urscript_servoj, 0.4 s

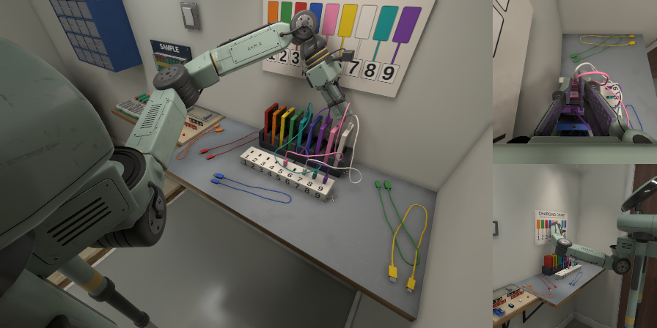R joints -37 103 75 80 -127 -78 -137, 792 -191 211, 1 -63 -77, -100 -1 0, 12. Torso joints 585. Base. Camera 168 -330 534, 58 47 -66, 60 -80 -4
servoj([-0.6504, 1.7897, 1.3041, 1.3885, -2.2099, -1.3583, -2.3958])
rq_move(231)
set_torso([0.585])
set_base([0.000, 0.000, 0.0000])

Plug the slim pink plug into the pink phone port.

servoj([-0.6543, 1.7864, 1.3040, 1.3892, -2.2081, -1.3602, -2.3907])
rq_move(241)
